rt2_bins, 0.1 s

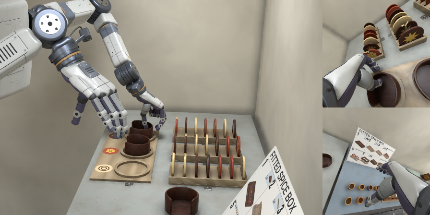R 587 -215 1137, 0 0 -100, 100 0 0, 96, tips 15 -12 123, 21 106 124, 4 106 125, -13 107 122, -28 104 102. L 370 473 851, -4 -6 -100, -79 -61 6, 26, tips 15 -26 125, 24 -67 126, 7 -67 125, -10 -41 65, -22 -38 59. Base. Camera 1105 -1005 1511, -40 85 -33, 90 44 2

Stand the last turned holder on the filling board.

0 128 128 128 128 128 128 0 128 128 128 128 128 128 128 128 128 128 128 128 128 128 128 127 128 141 128 128 128 185 128 128 128 128 128 128 128 128 128 128 128 128 128 128 128 128 128 128
